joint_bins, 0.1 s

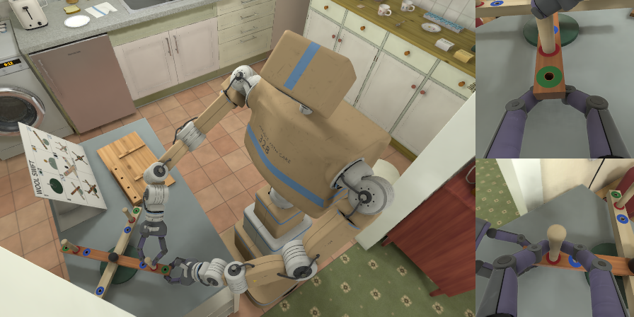R joints 51 8 -42 57 -43 -23 128, 596 -28 125, 51 58 -63, 75 -66 1, 9, tips 0 -13 145, 0 13 145. L joints 36 2 -37 51 -26 -16 108, 564 2 37, 57 -60 -56, -73 -69 0, 0, tips 0 5 145, 0 -5 146. Torso joints 611. Base. Camera 521 375 1100, -35 -49 -80, -82 57 1

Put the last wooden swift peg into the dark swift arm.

128 129 129 133 125 125 131 0 128 128 128 128 128 128 127 127 127 127 130 129 127 0 128 128 128 128 128 128 128 128 128 128
